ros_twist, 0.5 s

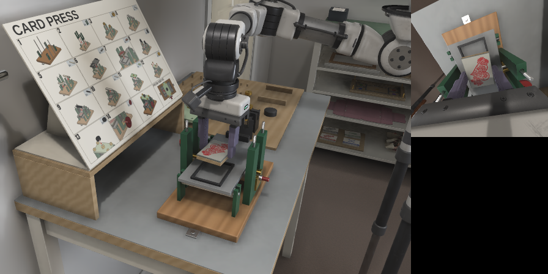R 577 427 139, 0 0 -100, 99 -12 0, 55. Base. Camera 357 1095 550, 30 -82 -48, -93 -37 4

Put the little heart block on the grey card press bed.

twist: {linear: {x: -0.001, y: 0.031, z: -0.038}, angular: {x: 0.00, y: -0.01, z: 0.14}}
gripper: {position: 0.042}
cmd_vel: {linear: {x: 0.000, y: 0.000}, angular: {z: 0.000}}
